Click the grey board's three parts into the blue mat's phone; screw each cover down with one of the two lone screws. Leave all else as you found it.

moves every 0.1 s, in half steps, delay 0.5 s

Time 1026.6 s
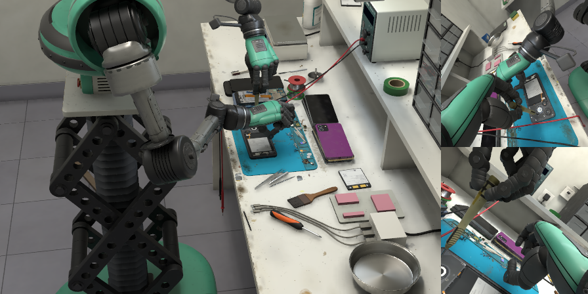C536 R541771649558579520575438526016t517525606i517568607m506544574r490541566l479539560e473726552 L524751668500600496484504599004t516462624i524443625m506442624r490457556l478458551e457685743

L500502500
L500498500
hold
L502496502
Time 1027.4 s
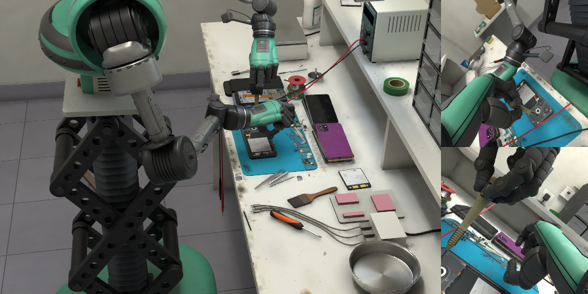C536 R541771649558579520575438526016t517525606i517568607m506544574r490541566l479539560e473726552 L524751668499600496506504600005t515462624i524443625m506442624r490457556l478458551e461687740

hold
L502500504
L504502506
L504504504
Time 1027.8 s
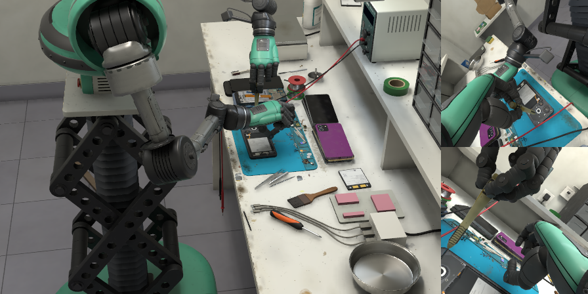C536 R541771649558579520575438526016t517525606i517568607m506544574r490541566l479539560e473726552 L524750668499600496506504600005t515462624i524443625m506442624r490457556l478458551e461687740

hold
L500502500
hold
hold
hold
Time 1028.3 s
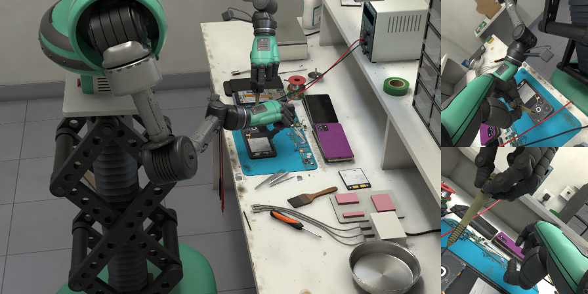C536 R541771649558579520575438526016t517525606i517568607m506544574r490541566l479539560e473726552 L524751669499600496506504600005t515462624i524443625m506442624r490457556l478458551e462687740

Lt501489496m500505498
hold
L500500500
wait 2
L500500500
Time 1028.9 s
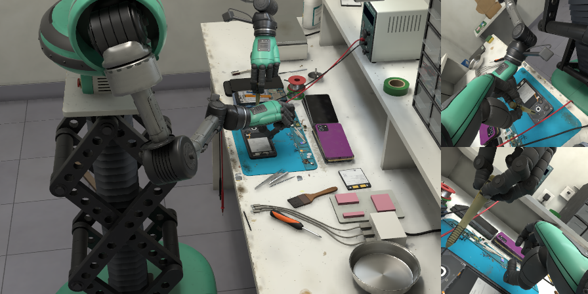C536 R541771649558579520575438526016t517525606i517568607m506544574r490541566l479539560e473726552 L524751669499600496506504600005t515462624i524443625m506442624r490457556l478458551e462687740

hold
hold
L500502500
hold
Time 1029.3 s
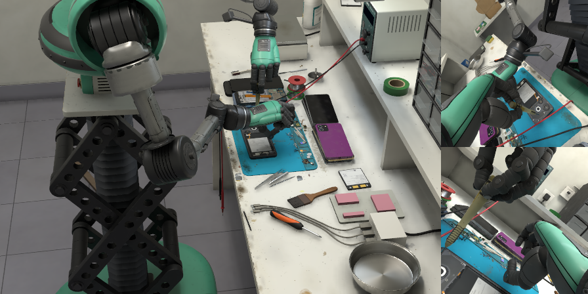C536 R541771649558579520575438526016t517525606i517568607m506544574r490541566l479539560e473726552 L524751669499600496506504600004t515462624i524443625m506442625r490457556l478458551e462687740

hold
hold
L500498500
L500496500
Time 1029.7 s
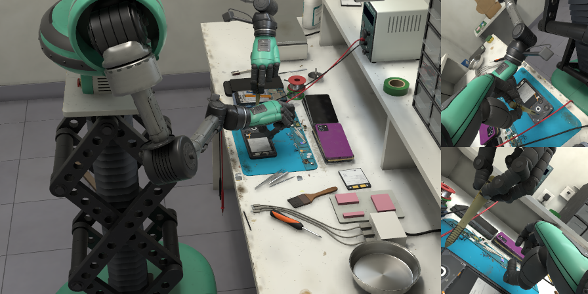C536 R541771649558579520575438526016t517525606i517568607m506544574r490541566l479539560e473726552 L524751669499600496506504600004t515462624i524443625m506442625r490457556l478458551e462688740

L500496498
L500498496
hold
hold
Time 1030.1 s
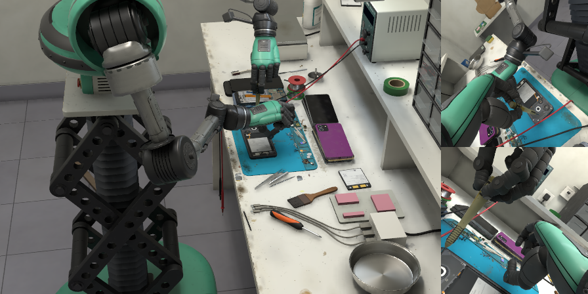C536 R541771649558579520575438526016t517525606i517568607m506544574r490541566l479539560e473726552 L524751669499600496506504600004t515462624i524443625m506442625r490457556l478458551e462688740

hold
hold
hold
hold
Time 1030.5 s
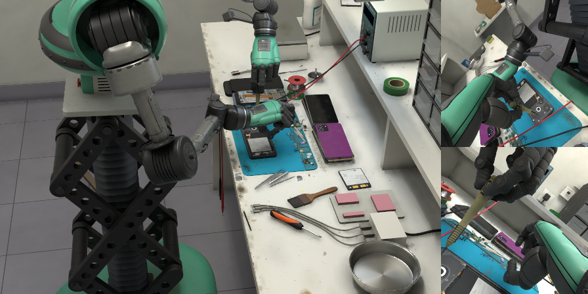C536 R541771649558579520575438526016t517525606i517568607m506544574r490541566l479539560e473726552 L524751669499600496506504600004t515462624i524443625m506442625r490457556l478458551e462688740

hold
hold
L502500500
hold
hold
hold
L498498498
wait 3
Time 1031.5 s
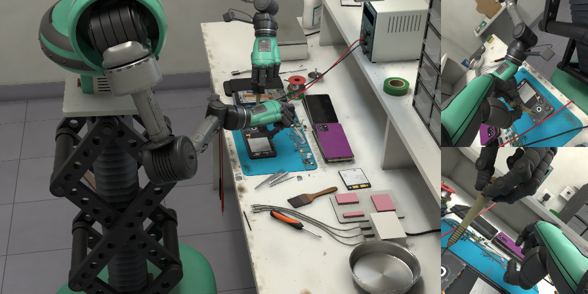C536 R541771649558579520575438526016t517525606i517568607m506544574r490541566l479539560e473726552 L525751669499600496506504600004t515462624i524443625m506442625r490457556l478458551e462688740

hold
L500498500
hold
hold
L498498502
hold
L500500500
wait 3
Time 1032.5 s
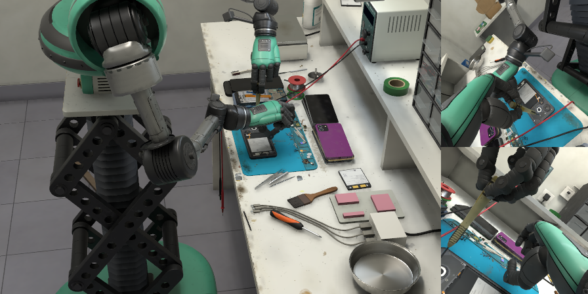C536 R541771649558579520575438526016t517525606i517568607m506544574r490541566l479539560e473726552 L525751669499600496506504600004t515462624i524443625m506442625r490457556l478458551e462687740

L500500500
hold
L500502500
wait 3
L498500500
hold
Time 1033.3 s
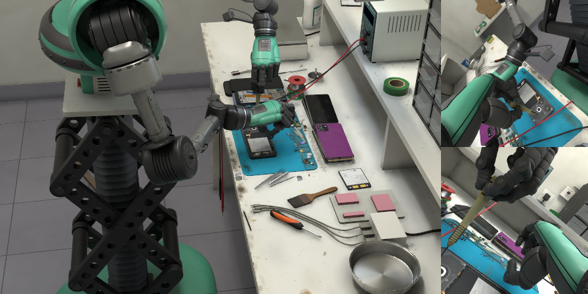C536 R541771649558579520575438526016t517525606i517568607m506544574r490541566l479539560e473726552 L525751669499600496506504600004t515462624i524443625m506442625r490457556l478458551e462688740

hold
hold
hold
hold
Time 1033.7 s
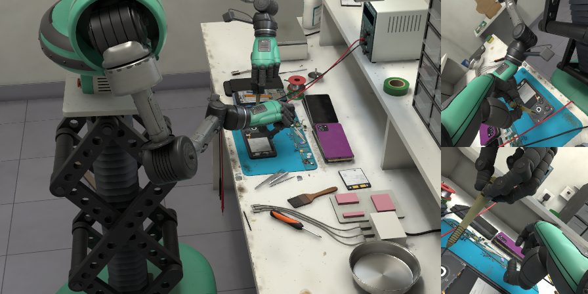C536 R541771649558579520575438526016t517525606i517568607m506544574r490541566l479539560e473726552 L525751669499600496506504600004t515462624i524443625m506442625r490457556l478458551e462688740

hold
hold
hold
hold
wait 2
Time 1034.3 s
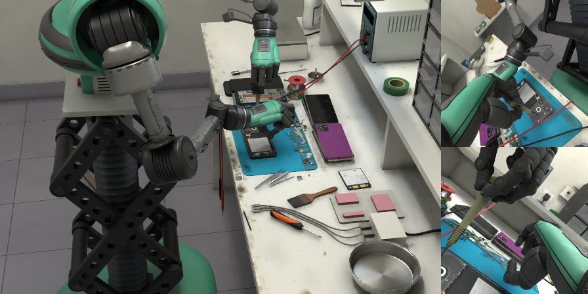C536 R541771649558579520575438526016t517525606i517568607m506544574r490541566l479539560e473726552 L524751669499600496506504600004t515462624i524443625m506442625r490457556l478458551e462688740

hold
hold
L500502500
hold
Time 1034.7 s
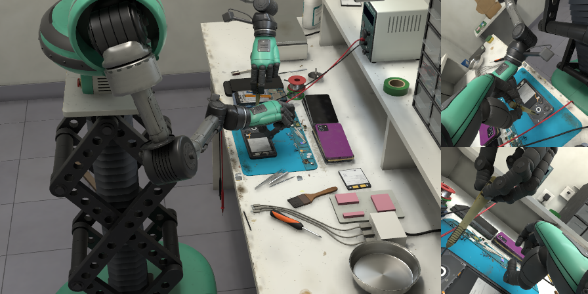C536 R541771649558579520575438526016t517525606i517568607m506544574r490541566l479539560e473726552 L524751669499600496506504600004t515462624i524443625m506442625r490457556l478458551e462688740

L500504500500514500500
L500506500500534500500
L502506498498560500500
L502506500498582500500
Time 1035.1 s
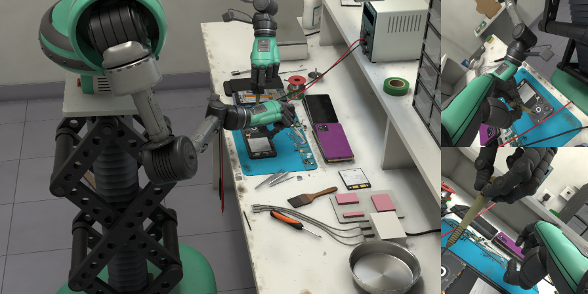C536 R541771649558579520575438526016t517525606i517568607m506544574r490541566l479539560e473726552 L524751669499600496506504600004t515462624i524443625m506442625r490457556l478458551e462688740

L502504500498596498500
L502504498498602498500
L502504498498592500500
L502502498500574500500
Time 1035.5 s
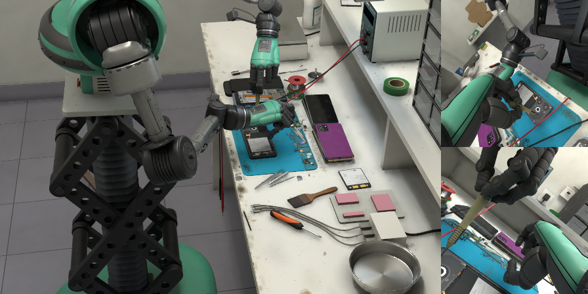C536 R541771649558579520574438526016t517525606i517568607m506544574r490541566l479539560e473726552 L525751669499600495530505595004t515462623i524443625m506442624r490457556l478458551e467690736

L500502498500548500500
L500502500500522500500
hold
hold
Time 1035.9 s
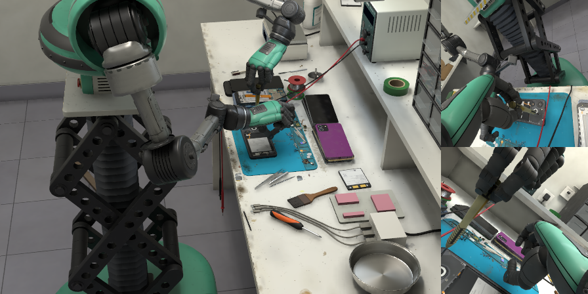C536 R541771649558579520575438526016t517525606i517568607m506544574r490541566l479539560e473726552 L525751668497600494584506554004t515462623i524443625m506442624r490457556l478458551e481692725

hold
L500498498
L500496498t502490497
L500494500
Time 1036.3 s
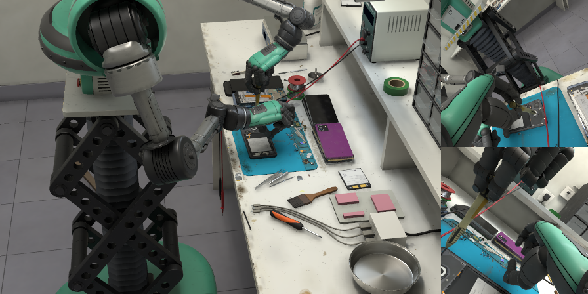C536 R541771649558579520575438526016t517525606i517568607m506544574r490541566l479539560e473726552 L525751668496600494593506535004t515462623i524443625m506442624r490457556l478458551e485692721

L500494500
hold
hold
hold
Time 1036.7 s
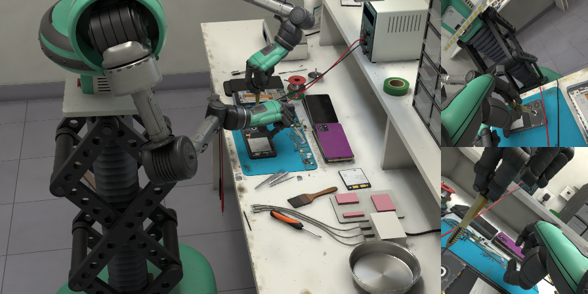C536 R541771649558579520575438526016t517525606i517568607m506544574r490541566l479539560e473726552 L525751668496600495593506535004t516462624i524443625m506442625r490457556l478458551e485692721

hold
L500502500
hold
L500504500
hold
L498500500
hold
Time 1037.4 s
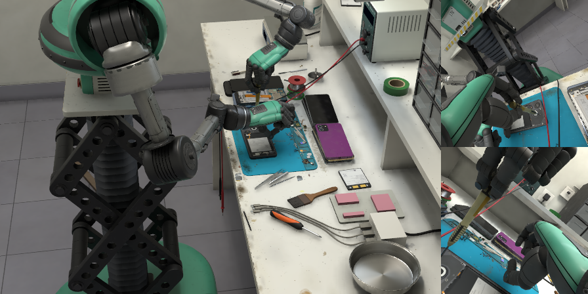C536 R541771649558579520575438526016t517525606i517568607m506544574r490541566l479539560e473726552 L525750668496600495594506535005t516462624i524443625m506442625r490457556l478458551e485692721

hold
hold
L502500500
hold
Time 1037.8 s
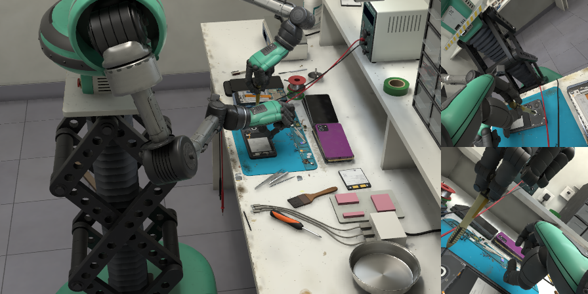C536 R541771649558579520575438526016t517525606i517568607m506544574r490541566l479539560e473726552 L525751668496600495593506535005t516462624i524443625m506442625r490457556l478458551e485692721

hold
hold
Lt500489496
hold
hold
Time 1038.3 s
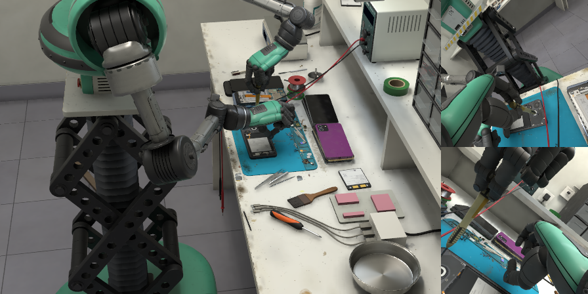C536 R541771649558579520575438526016t517525606i517568607m506544574r490541566l479539560e473726552 L525751668496600495593506535005t516462624i524443625m506442625r490457556l478458551e485692721

hold
L500498502
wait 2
L498500500
hold
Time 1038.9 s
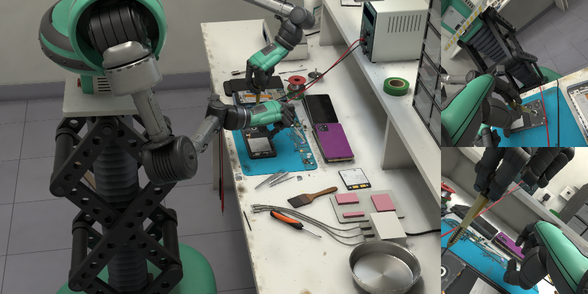C536 R541771649558579520575438526016t517525606i517568607m506544574r490541566l479539560e473726552 L525751668496600495594506535004t516462624i524443625m506442625r490457556l478458551e485692721

hold
hold
hold
hold
hold
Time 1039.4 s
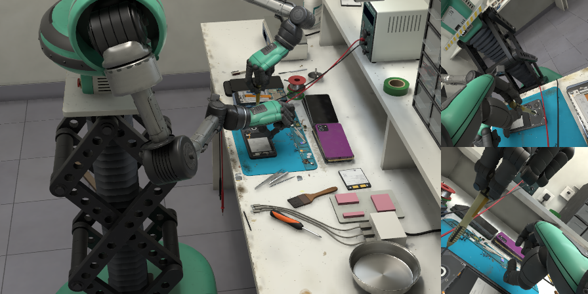C536 R541771649558579520575438526016t517525606i517568607m506544574r490541566l479539560e473726552 L525751668496600495594506535004t516462624i524443625m506442625r490457556l478458551e485692721

L500500498
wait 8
L500500500
hold
hold
L500500500
L500502500
hold
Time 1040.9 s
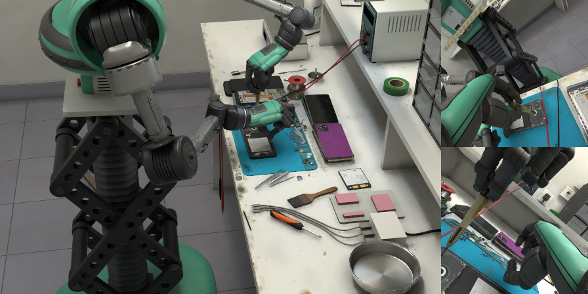C536 R541771649558579520575438526016t517525606i517568607m506544574r490541566l479539560e473726552 L525751668496600495593506535004t516462624i524443625m506442625r490457556l478458551e485692721

hold
hold
hold
hold
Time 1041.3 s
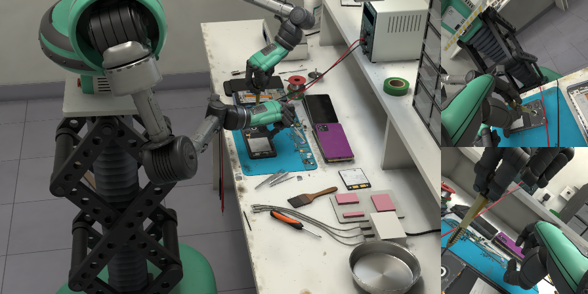C536 R541771649558579520575438526016t517525606i517568607m506544574r490541566l479539560e473726552 L525751668496600495594506535004t516462624i524443625m506442625r490457556l478458551e485692721

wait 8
L500498500
L500496500
hold
hold
hold
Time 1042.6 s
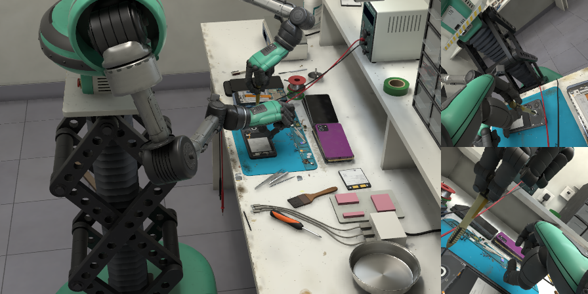C536 R541771649558579520575438526016t517525606i517568607m506544574r490541566l479539560e473726552 L525751668496600495594506535004t516462624i524443625m506442625r490457556l478458551e485692721

hold
hold
L498500500
hold
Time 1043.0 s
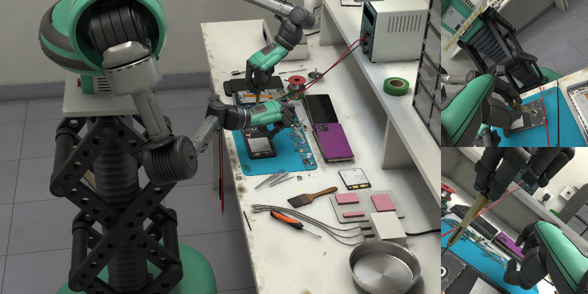C536 R541771649558579520575438526016t517525606i517568607m506544574r490541566l479539560e473726552 L525751668496600495594506535004t516462624i524443625m506442625r490457556l478458551e485692721

hold
hold
hold
L502500502
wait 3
L498498498
hold
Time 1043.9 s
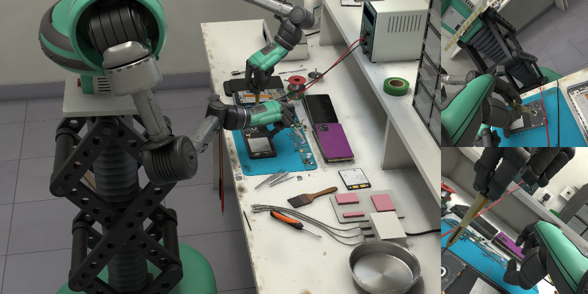C536 R541771649558579520575438526016t517525606i517568607m506544574r490541566l479539560e473726552 L525751668496600495593506535004t516462624i524443625m506442625r490457556l478458551e485692721

L500500498
hold
hold
hold
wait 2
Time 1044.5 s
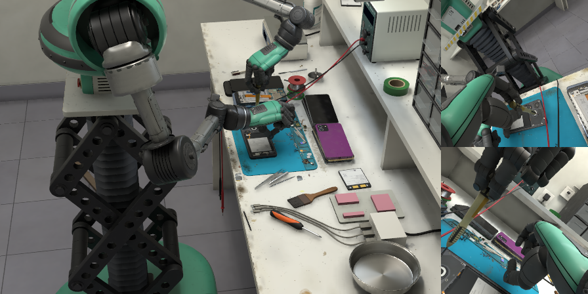C536 R541771649558579520575438526016t517525606i517568607m506544574r490541566l479539560e473726552 L525751668496600495593506535004t516462624i524443625m506442625r490457556l478458551e485692721

L498500502
hold
hold
L500498500
hold
hold
hold
L500498500
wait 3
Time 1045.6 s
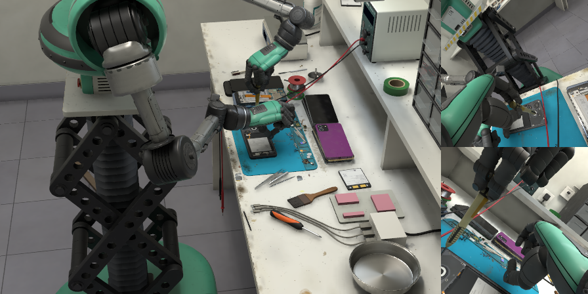C536 R541771649558579520575438526016t517525606i517568607m506544574r490541566l479539560e473726552 L525751668496600495594506535004t516462624i524443625m506442625r490457556l478458551e485692721

hold
L500500498
hold
hold
hold
hold
L500500500
L500502500
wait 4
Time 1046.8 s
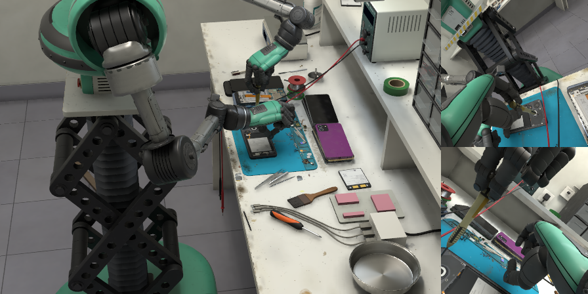C536 R541771649558579520575438526016t517525606i517568607m506544574r490541566l479539560e473726552 L525751668496600495593506535004t516462624i524443625m506442625r490457556l478458551e485692721

L500500500500508500500
L500502500500526500500
L500502498500546498500
L498502498500564498500
